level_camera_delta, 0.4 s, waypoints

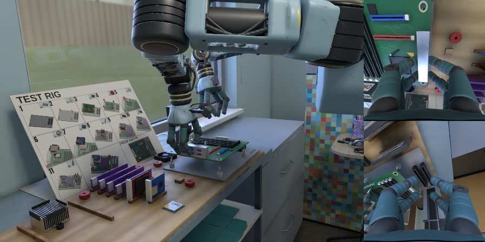R 113 209 1042, 21 93 -31, 84 0 55, 23, tips 19 -20 131, 19 19 131, -19 19 131, -19 -19 131. L -1 259 798, 6 100 6, -55 8 -83, 10, tips 18 12 129, 19 -14 131, -19 -14 130, -19 13 130. Base. Camera 342, -1 22 98, 100 5 0

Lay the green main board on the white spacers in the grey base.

R500500500500500500501t500500500i500500500m500500500r500500500 L500503499502500499490t500468480i500549451m500548453r500454458 B500500500
